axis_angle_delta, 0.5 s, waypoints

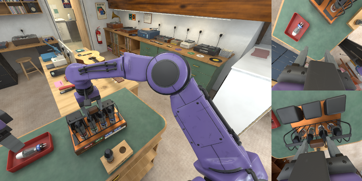R 550 -3 221, 0 0 -100, 16 -99 0, 64. L 466 263 278, 0 0 -100, -75 -66 0, 58. Base. Camera 127 -37 647, 70 -34 -63, -43 -90 0

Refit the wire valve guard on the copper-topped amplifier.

right position: -0.8 -0.1 4.9; rotation: -0.95 0.32 -0.01 0.1
left position: 0.0 0.0 0.0
base: 0.0 0.0 0.0
